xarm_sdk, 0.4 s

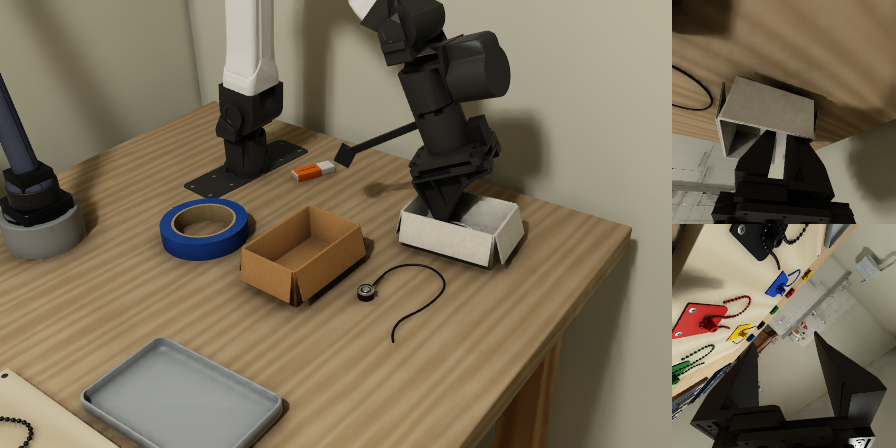R 277 -318 94, 90 18 -39, 8 82 56, 75. L 381 346 11, 34 15 -93, -37 93 2, 14. Camera 854 -343 517, -59 61 -53, 74 68 -3
right.set_servo_cartesian([276.6, -318.2, 94.3, 124.9, 46.8, 128.5])
right.set_gripper_position(850)
left.set_servo_cartesian([381.4, 345.5, 10.6, 178.8, 21.6, -159.0])
left.set_gripper_position(159)

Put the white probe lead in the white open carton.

left.set_servo_cartesian([375.8, 344.1, 39.6, 178.8, 21.3, -158.8])
